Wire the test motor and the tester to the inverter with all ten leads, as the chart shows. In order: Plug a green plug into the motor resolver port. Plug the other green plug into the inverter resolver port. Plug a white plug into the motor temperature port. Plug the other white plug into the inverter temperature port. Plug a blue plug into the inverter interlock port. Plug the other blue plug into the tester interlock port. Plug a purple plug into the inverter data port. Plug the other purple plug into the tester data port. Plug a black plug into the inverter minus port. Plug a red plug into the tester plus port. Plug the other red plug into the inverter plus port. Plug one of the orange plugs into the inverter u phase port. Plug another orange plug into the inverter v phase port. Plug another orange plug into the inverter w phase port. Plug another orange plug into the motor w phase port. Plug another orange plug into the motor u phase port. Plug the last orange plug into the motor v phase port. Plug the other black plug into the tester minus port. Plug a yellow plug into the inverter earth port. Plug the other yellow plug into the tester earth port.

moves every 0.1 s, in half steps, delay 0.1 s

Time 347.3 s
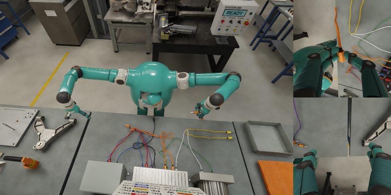C553 R377724372500600500400500509126t500425646i512574647m488574647e370683444 L586709371491597523489522403009t500512645i512485646m488485647e641669410

hold
hold
hold
hold
hold
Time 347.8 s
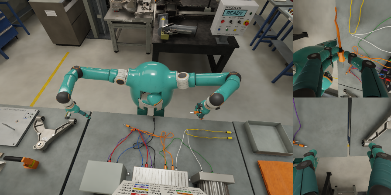C553 R377724372500600500400500509126t500425646i512574647m488574647e370683444 L586709371491597523489522403009t500512645i512485646m488485647e641669410

hold
hold
hold
hold
hold
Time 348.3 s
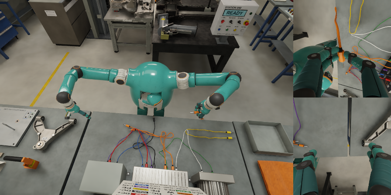C553 R377724372500600500400500509126t500425646i512574647m488574647e370683444 L586709371491597523489522403009t500512645i512485646m488485647e641669410

hold
hold
hold
hold
hold
